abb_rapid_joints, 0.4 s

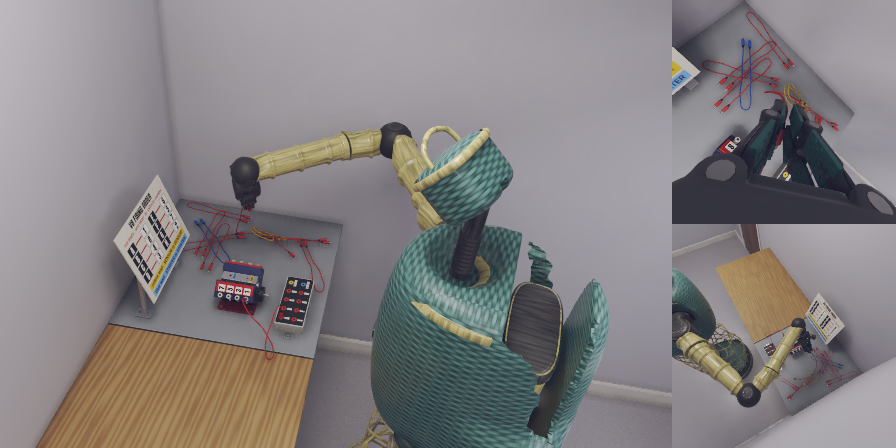R joints 88 60 87 105 59 96 95, 771 -449 304, 21 -46 -87, -79 -60 13, 9. Torso joints 807. Base. Camera 56 934 1534, 21 -73 -65, -94 -34 8
MoveAbsJ [87.7,60.4,87.2,105.3,59.4,96.3,95.4], vmax, fine, tool0;
g_MoveTo 9.4;
Set_torso [807.3];
Set_base [0.0,0.0,0.0];

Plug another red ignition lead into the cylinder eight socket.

MoveAbsJ [79.2,49.0,84.4,98.5,47.1,103.8,124.7], vmax, fine, tool0;
g_MoveTo 0.1;
Set_torso [810.4];
Set_base [-0.1,0.0,0.0];
